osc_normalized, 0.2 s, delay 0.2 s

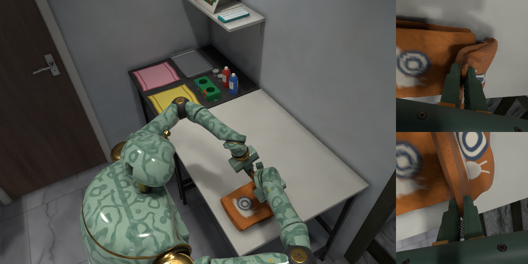R 536 -58 948, 30 17 -94, 95 0 31, 6. L 531 84 948, 30 -10 -95, 95 0 30, 8. Base. Camera 57 -568 1990, 26 66 -70, 89 -44 -8

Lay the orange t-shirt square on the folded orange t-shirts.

[-0.051, 0.001, -0.017, 0.000, 0.000, 0.000, 0.92, -0.050, -0.003, -0.012, 0.000, 0.000, 0.000, 0.87, 0.000, 0.000, 0.000]
